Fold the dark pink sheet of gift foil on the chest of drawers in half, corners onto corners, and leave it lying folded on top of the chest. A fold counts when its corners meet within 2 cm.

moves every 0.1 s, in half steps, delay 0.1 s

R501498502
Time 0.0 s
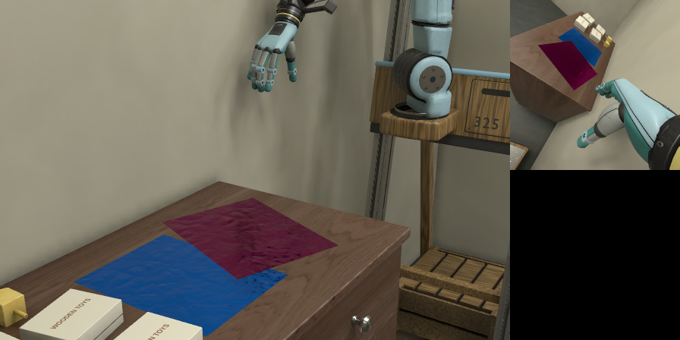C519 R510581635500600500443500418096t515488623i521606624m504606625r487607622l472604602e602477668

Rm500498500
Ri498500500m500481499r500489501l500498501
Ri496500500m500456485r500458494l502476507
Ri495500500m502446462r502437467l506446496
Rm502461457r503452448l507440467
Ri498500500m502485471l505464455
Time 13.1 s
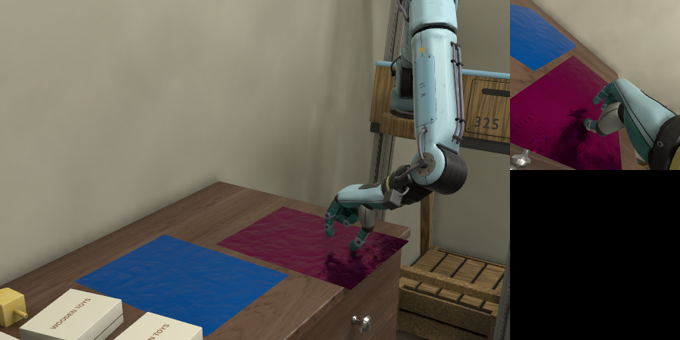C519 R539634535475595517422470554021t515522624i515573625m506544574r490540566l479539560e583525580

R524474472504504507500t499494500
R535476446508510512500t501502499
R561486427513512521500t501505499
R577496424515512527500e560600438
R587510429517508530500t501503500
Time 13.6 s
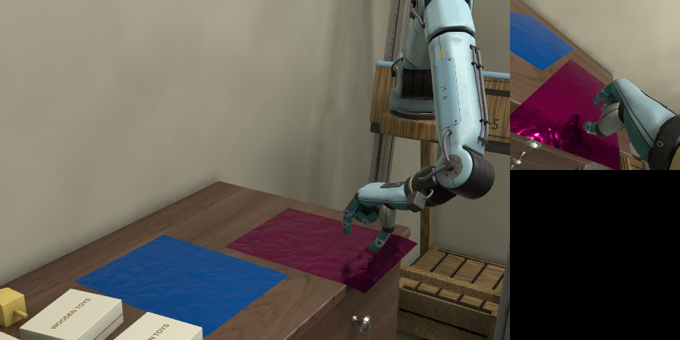C519 R546631527471593521426464556026t514518624i515573625m506544574r490540566l479539560e589531575

R580526440517508530500e577628442
R559544458516506525500e575624455
R537554476511502519500e568606466
R518542490
hold
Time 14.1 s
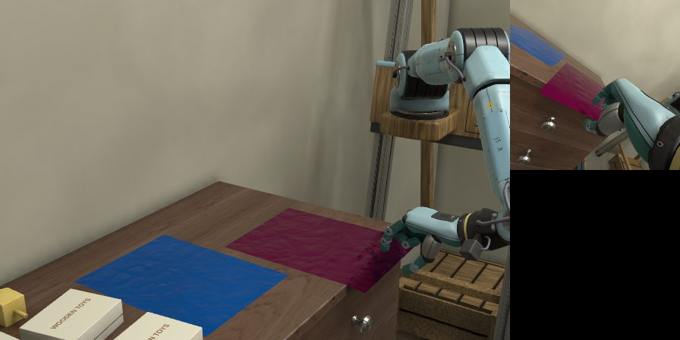C519 R560637516455583534438444555023t515520624i515573625m506544574r490540566l479539560e604556564

hold
R500498503
hold
hold
hold
hold
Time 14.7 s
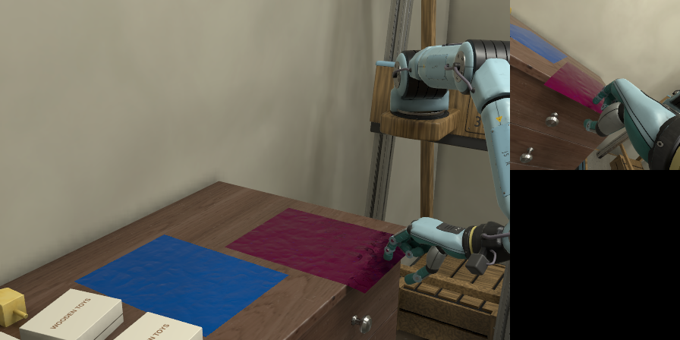C519 R561639515453582534439442554023t515520624i515573625m506544574r490540566l479539560e606559563

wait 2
R478500521500498500500
R460504537500496500500
R448502544
R457500536t500501500i500498500
R474492522t500502500
R489486509t500503500i500497500m500500498r500500498l500500499
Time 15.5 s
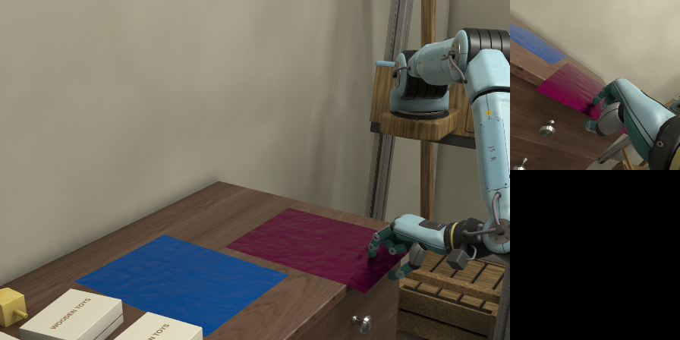C519 R554640521453582533438442553022t515521624i515573625m506544574r490540566l479539560e604554565

R500480500i500497500m500500501r499500500l500500501
R503480500t500505500i500495500m500500501l500500501
R504480499i500495500r500500501
R504480499t500505500i500495500
R504480499t500504500i500495500
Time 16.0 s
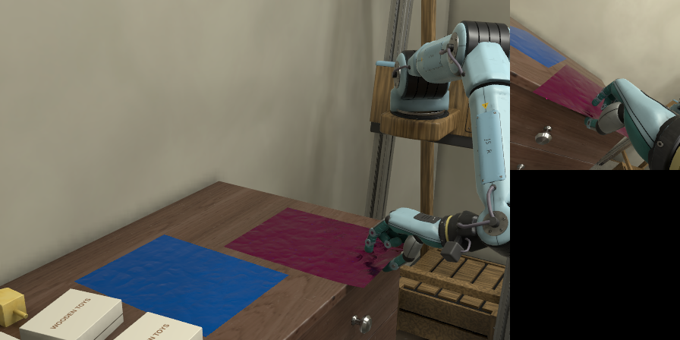C519 R553637522453582533438442553014t515526624i515567626m506543574r490540566l478539560e603551565

R503480500t500504500i500495500
R503480500t499504500i500495500
R503480500t500504500i501495500
R503480500t500505500
R501480502t500505500i500496500
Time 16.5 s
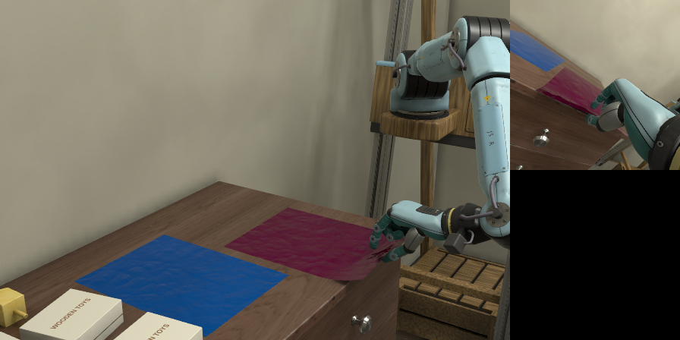C519 R553633521453582533438442553004t515532624i516560626m506543574r490540566l478539560e604549566

R501480502t500505500i500494500
R501480502t500505500i501494500
Rt500505500i501493499
Rt500505500i501493498
R500496503t500506499
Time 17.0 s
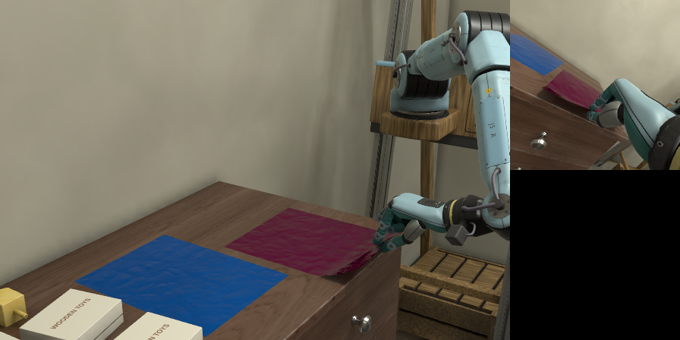C519 R554630521453582533438442553000t515539625i517553626m506543574r490540566l478539560e604547567

Rt500507499
Rt500505498i501495498l500500499
Rm500500498r500500498l500500498
Rt500505498i501494498m500500497l501500497
R501498502m500500497r500500497
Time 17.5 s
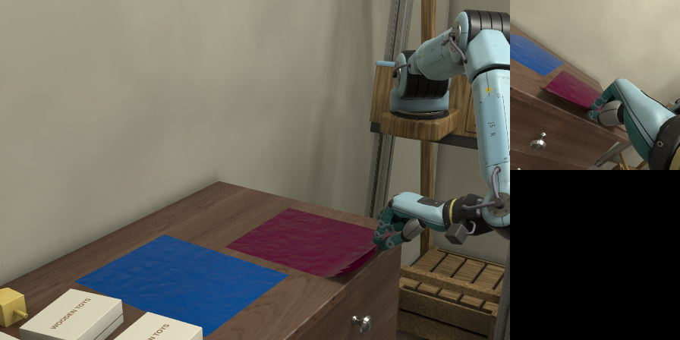C519 R554630521453582533438442553000t515540625i516553626m506544574r490540566l478539559e604546567

R504498502r500501498
Rm500500499
hold
Rm500500499
hold
hold
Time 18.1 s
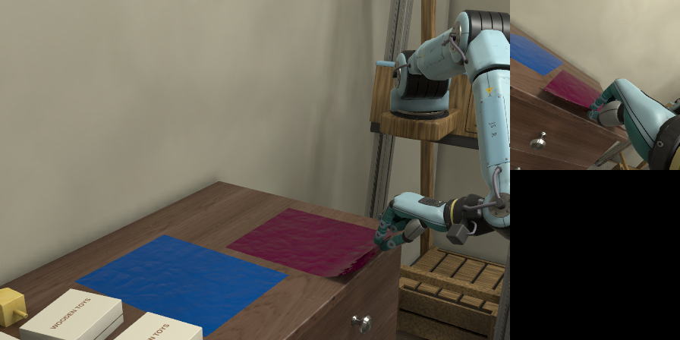C519 R554630521453582533438442553000t515540625i516553626m506544570r490541563l479539557e605546567

hold
R491470508491498489500e479454518
R482444516483498477500
R470418526476498468500
R463416531474500464500
R452416539473500462500
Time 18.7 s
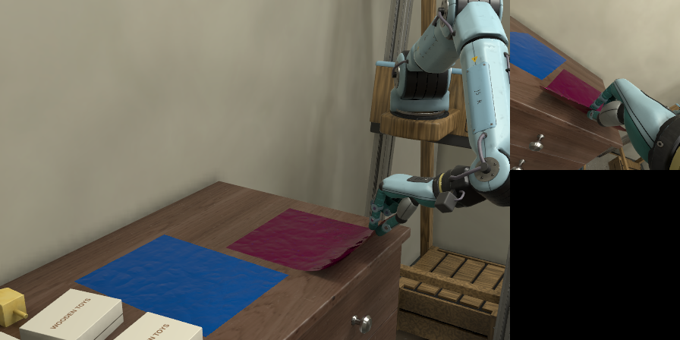C519 R551621523463590525431456557000t515540625i516553626m506544570r490541563l479539557e600535572

R441418545473500462500l500501499
R433426551473500462500
R429438553474500464500
R428450554474500464500e430424594
R426460555474500464500
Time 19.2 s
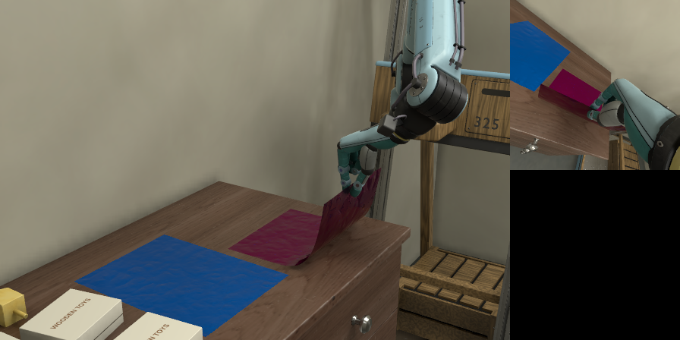C519 R539607532490599507423488562000t515540625i516553626m506544570r490541563l479540556e587511591

R425474556473500462500
R423490558473500462500
R419510559473500462500
R417526560473500462500
R416540561474500464500
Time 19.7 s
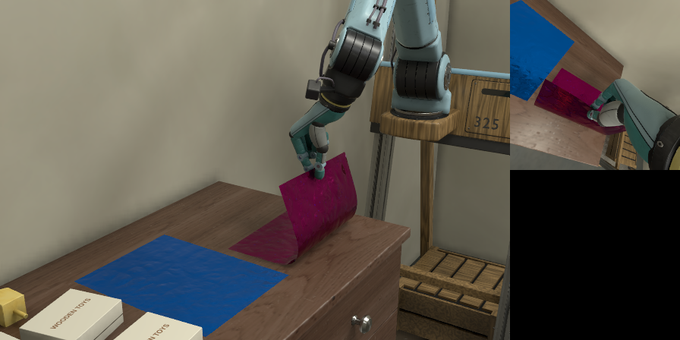C519 R523604543518598487424522561000t515541625i516553626m506544570r490541563l479540556e572500608

R416550561474500464500
R422562559474500467500
R426572555476500468500e397532546
R440576546478500471500
R449578538482500476500
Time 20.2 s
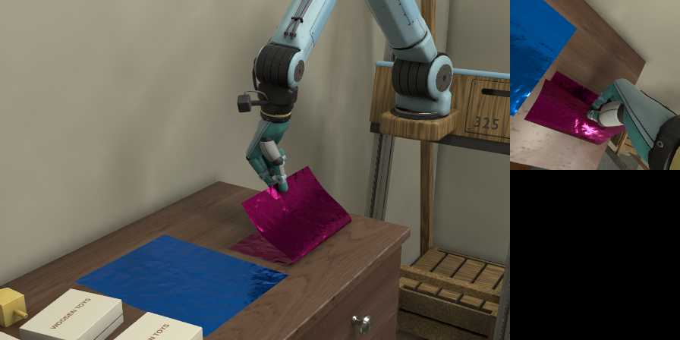C519 R506617554542586471434551555000t515541625i516553626m506544570r490541563l479540556e553502619

R464574528486500480500
R474566522490500485500
R485544513492500491500
hold
hold
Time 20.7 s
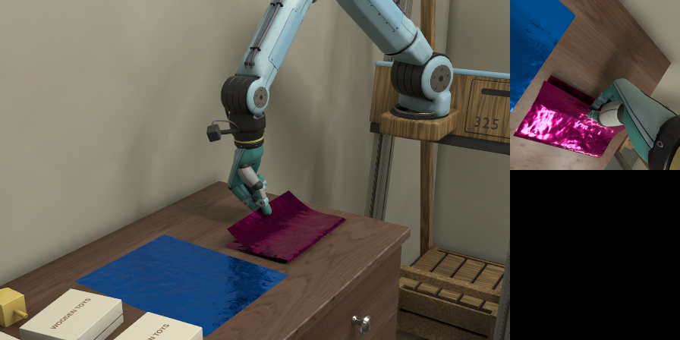C519 R499631559553577464441564549000t515541625i516553626m506544570r490541563l479540556e537511623

hold
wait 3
R504498499
hold
hold
hold
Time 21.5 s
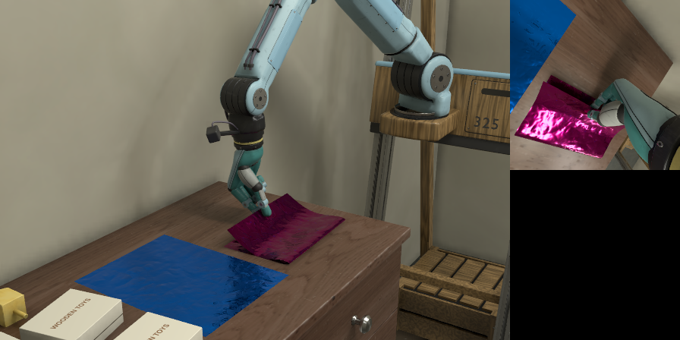C519 R500631559553577464441564549000t515541625i516553626m506544570r490541563l479540556e537512623

hold
Rt501503499i501496499
Rt500496500i500503500m500500502r500500501l500500501
Rt500488500i499511500m500500504r500500502l500499503
Rt500486500i498514500
Rr500500502
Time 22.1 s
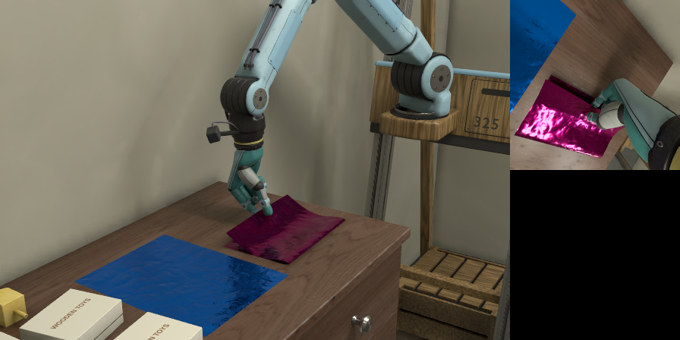C519 R500631559553577464441564549007t515531625i516563626m506544574r490541564l479539559e537512623

Ri499505499
hold
hold
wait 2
R498490504504500505500t500498500i500502501
R491478511510500515500
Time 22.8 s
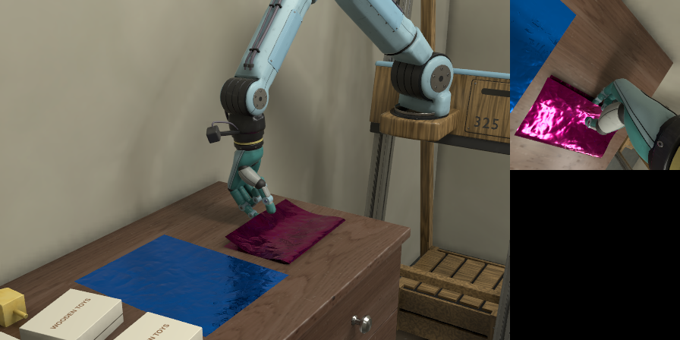C519 R500631559553577464441564549015t515526625i515567625m506544574r490541566l479539559e537512623

R488462513518500524500t500497500i500503500
R486448512522500532500t500497500i500503500
R492436506523502533500t500499500i500501500
R495426504523500533500t500496500i500504500
R501418502522500532500t500498500i500502500e568466484
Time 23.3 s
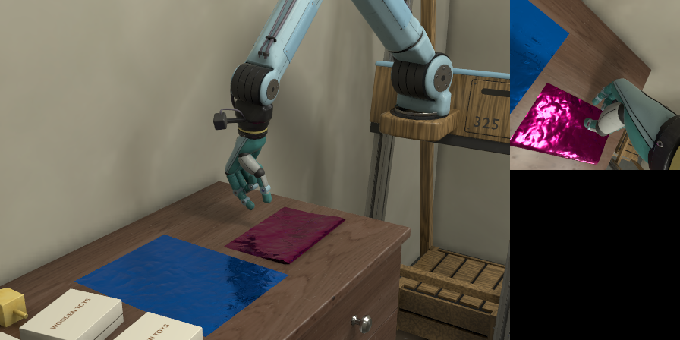C519 R496623561537589474431545557020t515523625i515571626m506544574r490541566l479539559e550505618

R506410498522500532500t500495500i500505500e567466490
R512404492522500532500t500499500i500501500
R518402490520500530500t500496500i500503500
R519418489515500521500t500494500i500505500
R513448494509500513500
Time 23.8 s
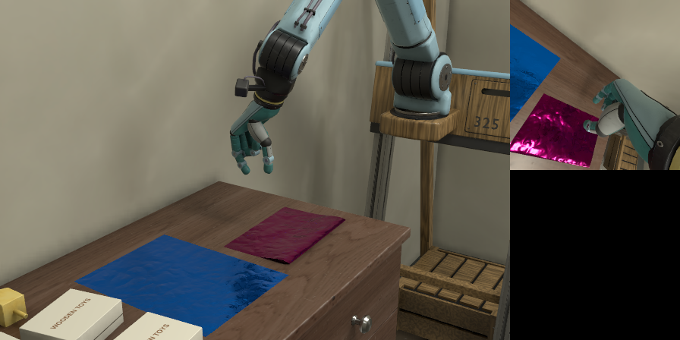C519 R497606561518598488424522561026t515518625i515575626m506544574r490541566l479539559e561499616

hold
hold
hold
hold
hold
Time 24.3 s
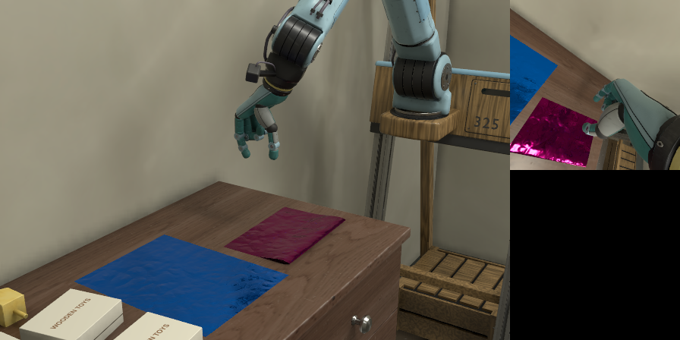C519 R498599560512599491423515562034t515513625i515580626m506544574r490541566l479539559e565497616

hold
hold
hold
hold
hold
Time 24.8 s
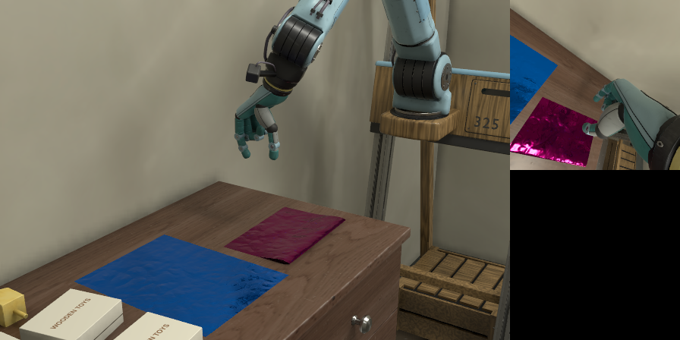C519 R498599560512599491423515562034t515513625i515580626m506544574r490541566l479539559e565497616

done
